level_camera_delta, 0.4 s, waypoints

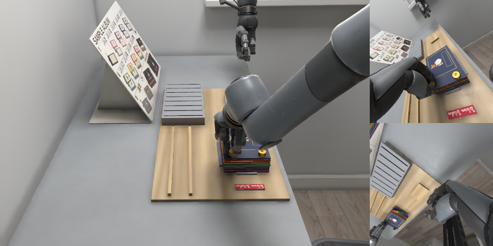R 188 432 1131, -1 26 -97, 1 97 26, 15, tips 17 31 124, 25 63 125, 6 62 125, -13 40 66. L 108 511 702, -1 100 0, 18 0 -98, 9, tips 16 -34 124, 25 -60 125, 6 -59 125, -13 -42 57. Base. Camera 582, -1 53 85, 100 1 0

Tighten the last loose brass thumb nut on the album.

R500500500500500500501t500500500i500500500m500500500r500500500 L500500500499590499491t501488497i500506498m500505498r500501501 B500500500
